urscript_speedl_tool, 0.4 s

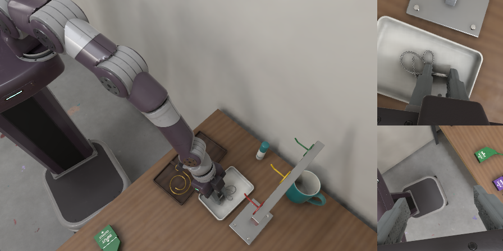R -479 459 250, 39 91 16, 37 1 -93, 94. L 82 848 241, 37 89 -28, -61 0 -79, 24. Camera 871, -1 86 51, 100 2 0

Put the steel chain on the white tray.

speedl(in_tool([-0.001, 0.000, 0.000, 0.00, 0.00, 0.00]), a=5) # right
rq_move(0) # right
speedl(in_tool([0.005, 0.000, -0.011, 0.00, 0.00, 0.00]), a=5) # left
rq_move(145) # left
